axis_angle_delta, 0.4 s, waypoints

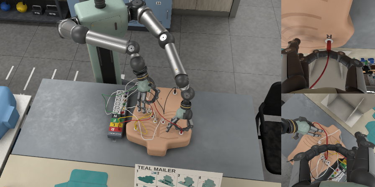R 742 60 336, 54 14 -83, 29 -96 4, 0, tips 0 -10 129, 23 77 145, 0 4 132, -23 78 145. L 855 197 125, 44 -30 -85, 55 84 -1, 1, tips 0 11 130, 23 -80 144, 0 -8 132, -23 -80 144. Base. Camera 1515 -292 1571, -56 21 -81, 37 93 -2

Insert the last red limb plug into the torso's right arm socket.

right position: 0.1 0.0 -0.1; gripper: 0.0; thumb: 0.0 1.2 -0.9; index: 0.0 0.0 0.0; middle: 0.0 -2.1 -1.6; ring: 0.0 0.0 0.0
left position: 0.1 0.0 0.0; rotation: -0.11 -0.99 -0.02 0.1; gripper: 1.6; thumb: 0.0 0.6 -0.1; index: 0.0 -2.3 -1.5; middle: 0.0 -0.9 -0.2; ring: 0.0 -2.2 -1.4
base: 0.0 0.0 0.0
